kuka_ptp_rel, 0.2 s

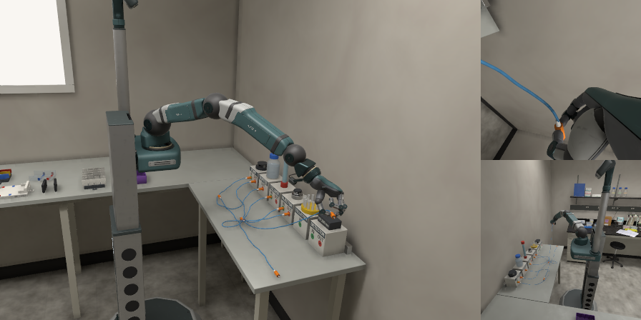R joints 57 63 52 12 -55, 498 -698 331, -18 -63 -76, 96 -27 0, 3, tips 18 34 107, 18 58 108, 7 45 63. Torso joints 859. Camera -189 -1581 897, 35 87 -34, 93 -36 4

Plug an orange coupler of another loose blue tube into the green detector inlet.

PTP_REL {A1 0.30, A2 -2.58, A3 -0.08, A4 2.70, A5 0.09}
GRIP(0.0)
